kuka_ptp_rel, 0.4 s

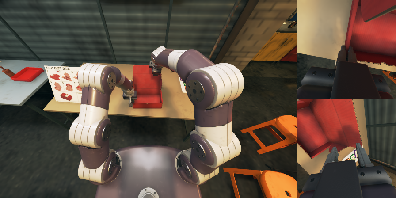R joints -20 12 12 87 -24 34 -45, 574 -52 313, 64 0 -77, 76 -14 63, 52. L joints -9 28 11 105 -5 23 13, 494 127 82, 22 0 -98, 0 -100 0, 9. Torso joints 637. Base. Head 0 51. Camera 18 0 706, 62 0 -78, 0 -100 0

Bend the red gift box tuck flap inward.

R: PTP_REL {A1 -1.12, A2 13.44, A3 -3.97, A4 -14.59, A5 0.50, A6 3.86, A7 -7.85}
R: GRIP(54.8)
L: PTP_REL {A1 -0.05, A2 -0.11, A3 0.02, A4 0.11, A5 -0.07, A6 -0.05, A7 0.11}
L: GRIP(0.0)
